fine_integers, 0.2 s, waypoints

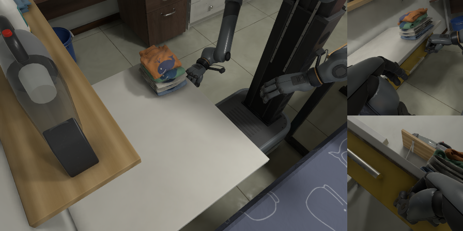R 402 -130 653, 69 21 -69, 66 21 72, 0, tips 38 63 102, 25 42 64, 6 40 64, -13 37 59. L 224 163 801, -2 -24 -97, -86 49 -10, 75, tips 17 -1 124, 28 -92 125, 6 -92 124, -17 -92 121. Base. Camera 879 423 1496, -34 -47 -82, -81 58 0
40157,-12965,65300,14897,20343,8655,0,3806,6342,10213,2475,4237,6445,560,3960,6394,-1300,3728,5921,22357,16323,80074,14864,-25928,3011,7496,1691,-71,12378,2772,-9218,12456,560,-9215,12414,-1666,-9224,12089,0,0,0

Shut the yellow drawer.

41569,-12789,65276,14954,20533,8586,0,3747,6402,10189,2461,4200,6417,560,4341,6933,-1304,3795,5883,22598,16328,79994,14856,-25898,2984,7514,1714,-150,12380,2803,-9185,12456,560,-9234,12415,-1691,-9200,12081,-5,0,-3
